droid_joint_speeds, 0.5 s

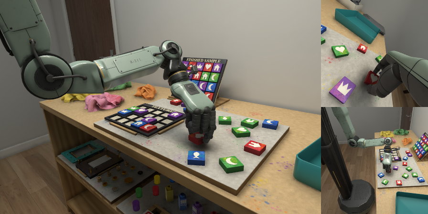R joints 14 5 94 -37 -97 86, 468 -224 54, 0 0 -100, -26 -97 0, 25, tips 20 25 149, 20 85 150, 8 52 84, -13 49 75. Torso joints 798. Base. Camera -26 -542 348, 68 65 -33, 68 -73 -5

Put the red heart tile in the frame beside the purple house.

[-0.27, -0.15, 0.28, 0.02, 0.25, -0.60, 0.91, 0.000, 0.000, 0.000, 0.001, -0.003, 0.000, 0.000, 0.001, -0.003, 0.000, 0.003, -0.005, 0.000, 0.000, 0.000, 0.000]
